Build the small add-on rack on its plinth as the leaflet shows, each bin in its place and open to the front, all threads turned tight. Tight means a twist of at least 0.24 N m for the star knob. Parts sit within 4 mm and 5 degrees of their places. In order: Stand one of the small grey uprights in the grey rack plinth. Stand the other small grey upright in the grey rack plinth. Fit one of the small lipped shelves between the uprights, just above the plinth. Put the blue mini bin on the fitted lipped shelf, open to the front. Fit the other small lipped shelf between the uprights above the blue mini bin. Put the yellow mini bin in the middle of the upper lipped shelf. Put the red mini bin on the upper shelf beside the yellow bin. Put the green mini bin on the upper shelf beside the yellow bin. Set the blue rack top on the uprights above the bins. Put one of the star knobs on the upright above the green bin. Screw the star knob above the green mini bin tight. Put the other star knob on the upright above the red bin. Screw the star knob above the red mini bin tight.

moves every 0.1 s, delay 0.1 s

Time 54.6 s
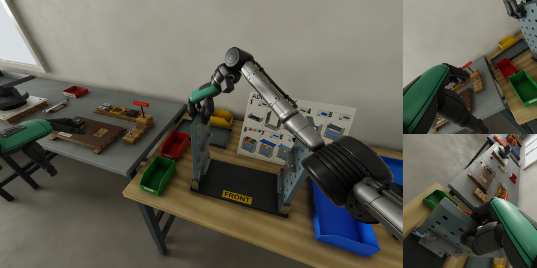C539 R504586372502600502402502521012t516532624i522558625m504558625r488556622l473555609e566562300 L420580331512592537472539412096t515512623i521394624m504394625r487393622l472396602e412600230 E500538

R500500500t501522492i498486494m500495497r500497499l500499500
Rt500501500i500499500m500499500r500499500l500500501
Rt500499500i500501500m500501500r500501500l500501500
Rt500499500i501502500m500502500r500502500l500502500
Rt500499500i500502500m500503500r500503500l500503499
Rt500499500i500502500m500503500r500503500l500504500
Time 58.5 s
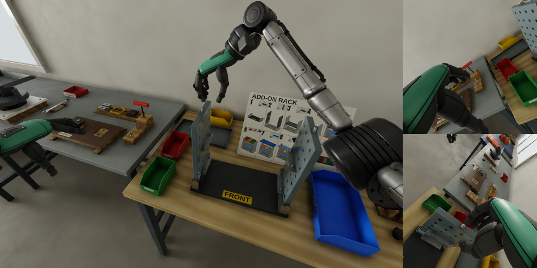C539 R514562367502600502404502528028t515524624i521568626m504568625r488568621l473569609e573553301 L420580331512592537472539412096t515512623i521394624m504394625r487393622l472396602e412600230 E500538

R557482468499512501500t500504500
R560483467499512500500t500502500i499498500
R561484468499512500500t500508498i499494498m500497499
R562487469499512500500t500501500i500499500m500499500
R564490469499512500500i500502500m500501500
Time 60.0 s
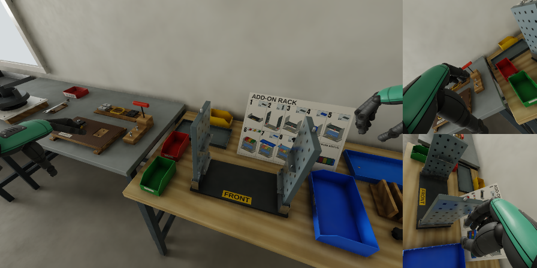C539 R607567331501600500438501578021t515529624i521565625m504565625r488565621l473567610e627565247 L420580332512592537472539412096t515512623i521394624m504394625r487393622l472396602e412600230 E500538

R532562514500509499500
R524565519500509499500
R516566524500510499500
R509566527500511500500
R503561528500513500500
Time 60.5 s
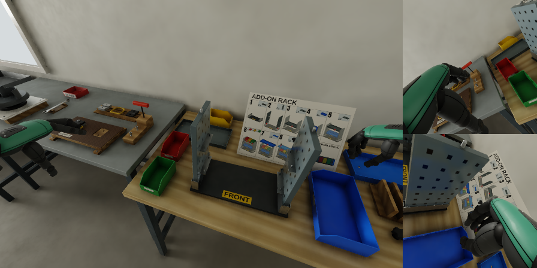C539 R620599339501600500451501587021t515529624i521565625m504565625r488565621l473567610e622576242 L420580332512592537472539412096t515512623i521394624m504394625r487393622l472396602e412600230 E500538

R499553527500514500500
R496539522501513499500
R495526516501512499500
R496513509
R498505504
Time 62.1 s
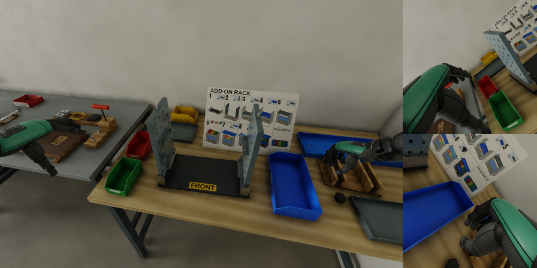C539 R619620351500600500472500596021t515529624i521565625m504565625r488565621l473567610e614584247 L420580332512592537472539412096t515512623i521394624m504394625r487393622l472396602e411600230 E500538

B479473449
R498499500500500500500 B484479462
B490487476
hold
hold
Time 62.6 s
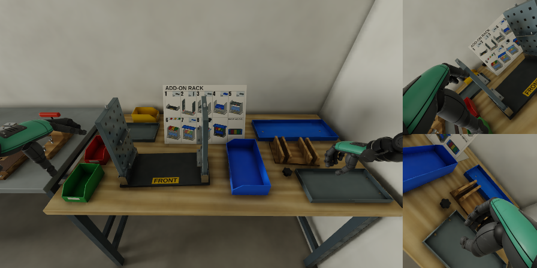C539 R619620351500600500472500596021t515529624i521565625m504565625r488565621l473567610e614584247 L420580332511592537472539412096t515512623i521394624m504394625r487393622l472396602e410600231 E500538

hold
hold
hold
hold
hold
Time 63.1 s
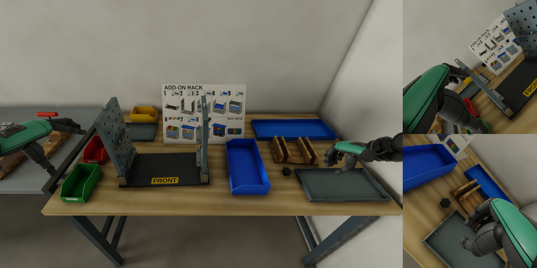C539 R619620351500600500472500596021t515529624i521565625m504565625r488565621l473567610e615584247 L420580331512592537472539412096t515512623i521394624m504394625r487393622l472396602e412600230 E500538

hold
hold
E496501
E477500
E445500
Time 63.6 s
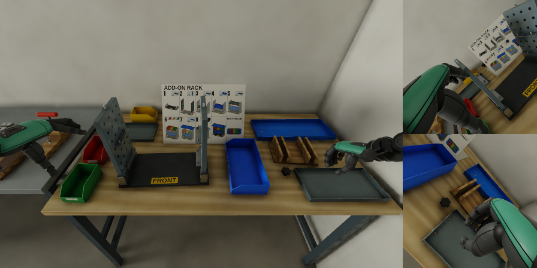C539 R619620351500600500472500596021t515529624i521565625m504565625r488565621l473567610e615584247 L420580331512592537472539412096t515512623i521394624m504394625r487393622l472396602e412600230 E500538

E411500
E386500
E378500
E390500
E419500
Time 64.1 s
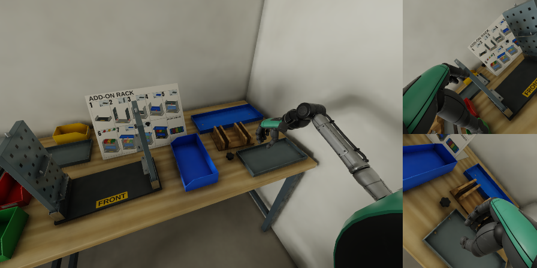C539 R559620387500600500435500576021t515529624i521565625m504565625r488565621l473567610e598584290 L386580287496592539511539408096t515512623i521394624m504394625r487393622l472396602e420600191 E476538

hold
hold
hold
hold
hold
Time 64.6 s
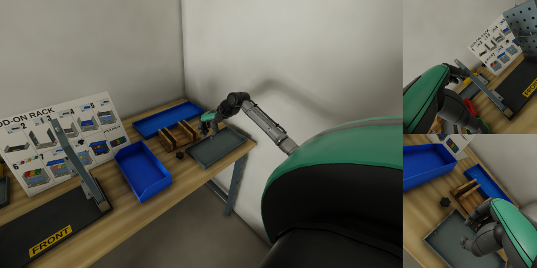C539 R514620395500600500417500555021t515529624i521565625m504565625r488565621l473567610e578584314 L374580252485592536535539415096t515512623i521394624m504394625r487393622l472396602e434600169 E460538

hold
hold
R506499491500499500500
R512498480500497500500
R521498467500496500500
R527498459500495500500
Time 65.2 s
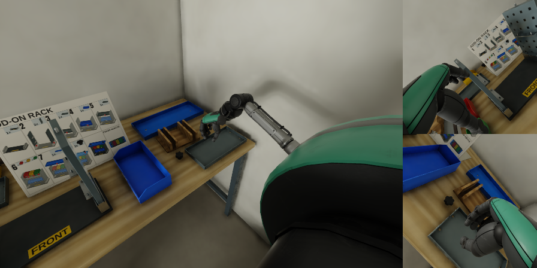C539 R516620390500600500415500553021t515529624i521565625m504565625r488565621l473567610e581585311 L374580251485592536536539415096t515512623i521394624m504394625r487393622l472396602e434600169 E459538

R532499456500495500500
R532499457499496500500
R532501461
R533503465
R540508469499503500500
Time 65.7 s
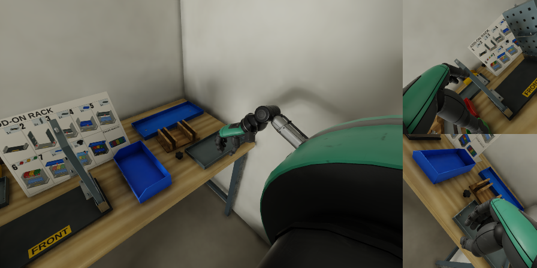C539 R532619369500600501412500548021t515529624i521565625m504565625r488565621l473567610e595586291 L374580252485592536536539415096t515512623i521394624m504394625r487393622l472396602e434600169 E459538

R545514476499507500500
R539522500499511500500
R527528527499514499500
R510530547500514499500
R497528556500513500500
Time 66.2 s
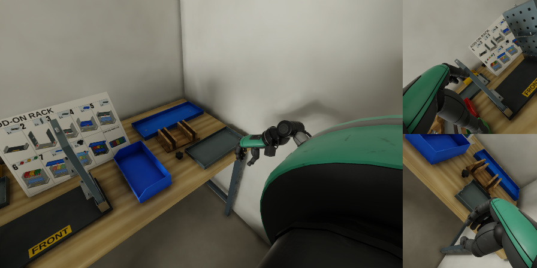C539 R550629369500600500421500562021t515529624i521565625m504565625r488565621l473567610e598589277 L374580252485592536536539415096t515512623i521394624m504394625r487393622l472396602e433600169 E459538

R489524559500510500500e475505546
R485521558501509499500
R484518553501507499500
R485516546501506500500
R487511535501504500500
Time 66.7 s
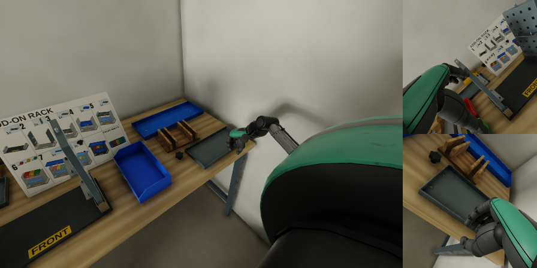C539 R544641397500600499432501574021t515529624i521565625m504565625r488565621l473567610e586590299 L374580252485592536536539415096t515512623i521394624m504394625r487393622l472396602e434600169 E459538

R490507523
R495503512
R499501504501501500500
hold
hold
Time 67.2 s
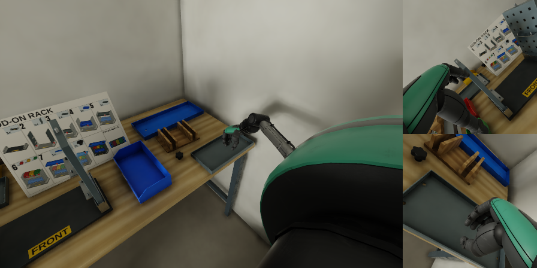C539 R541644405500600500435500576021t515529624i521565625m504565625r488565621l473567610e578589308 L374580252485592536536539415096t515512623i521394624m504394625r487393622l472396602e434600169 E459538

R505495499
R511492497500499500500
R516495493
R517500489500500501500
R514504489
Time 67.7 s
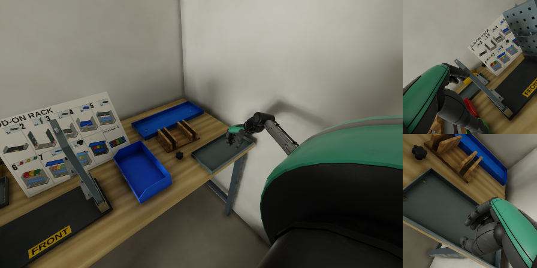C539 R546642403500600500434500575021t515529624i521565625m504565625r488565621l473567610e581589306 L374580252485592536536539415096t515512623i521394624m504394625r487393622l472396602e434600169 E459538

R508505492500501500500
R503504496500501500500
hold
R500500500
hold
R500501500
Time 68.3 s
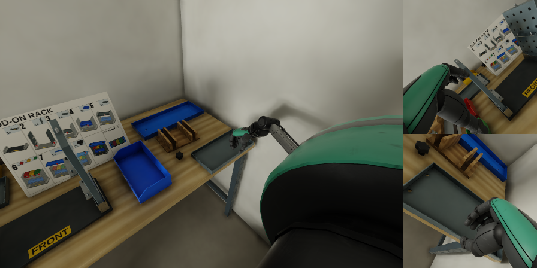C539 R549644401499600500435500576021t515529624i521565625m504565625r488565621l473567610e584590302 L374580252485592536536539415096t515512623i521394624m504394625r487393622l472396602e434600169 E459538

R500507500
R499514500
R499520500
R500522500
R500520499
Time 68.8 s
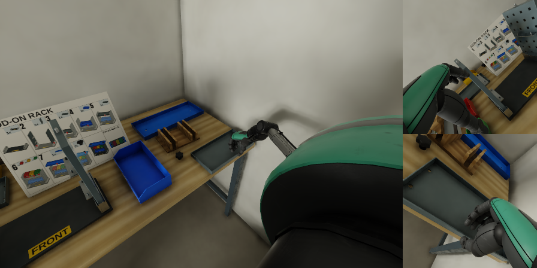C539 R549650401499600500435500576021t515529624i521565625m504565625r488565621l473567610e582591303 L374580252485592536536539415096t515512623i521394624m504394625r487393622l472396602e434600169 E459538

R500515499
R500508500
hold
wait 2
Rt500504500i500497500m500496500r500496500l500495500
hold
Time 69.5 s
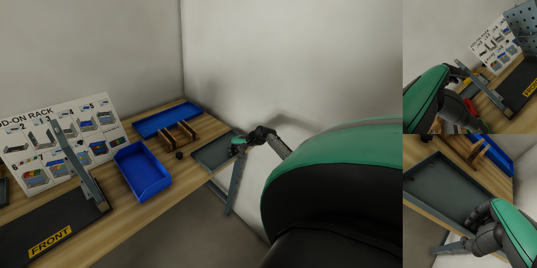C539 R548655401499600500435499576021t515529624i521564625m504565625r488565621l473567610e580592303 L374580252485592536536539415096t515512623i521394624m504394625r487393622l472396602e434600169 E459538

Rt500504500i500497500m500496500r500496500l500494500
Rt500504500i500496500m500496500r500496500l500494500
Rm500496500r500496500l500494500
Rt500504500i500496500m500496500r500496500l500494500
Rt500504500i500496500m500496500r500496500l500495500
